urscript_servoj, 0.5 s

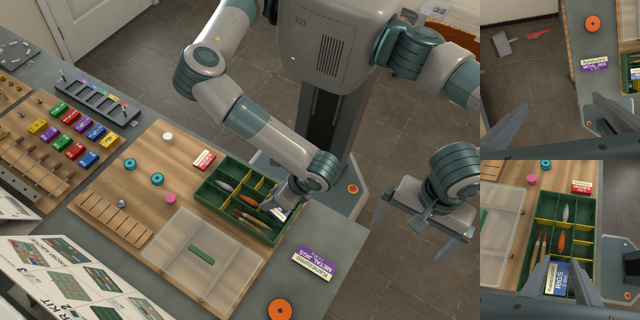R joints 100 -12 -108 86 -76 97 3, 490 94 90, 1 -44 -90, -100 -1 0, 41. L joints 105 69 -83 113 -77 107 -134, 494 422 259, 0 0 -100, 0 -100 0, 128. Torso joints 652. Base. Camera 975 352 1053, -46 -34 -82, -57 82 -1
servoj([1.7483, -0.2171, -1.8907, 1.4950, -1.3343, 1.6857, 0.0608]) # right
rq_move(174) # right
servoj([1.8244, 1.2096, -1.4505, 1.9790, -1.3416, 1.8601, -2.3335]) # left
rq_move(0) # left
set_torso([0.652])
set_base([0.000, 0.000, 0.0000])

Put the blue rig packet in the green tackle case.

servoj([1.7156, -0.2301, -1.9375, 1.4851, -1.3587, 1.6413, 0.0647]) # right
rq_move(183) # right
set_base([0.000, 0.000, 0.0004])
